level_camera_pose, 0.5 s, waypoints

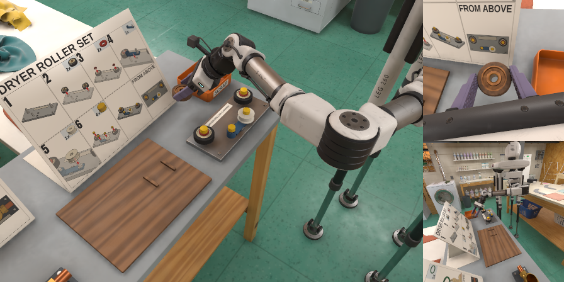R -79 672 802, -67 72 19, 26 -1 97, 56. Base. Camera 763, 0 74 67, 100 -1 0
R480668451433572519526499597056 B500500500

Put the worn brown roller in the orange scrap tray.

R495669481443572539556499583040
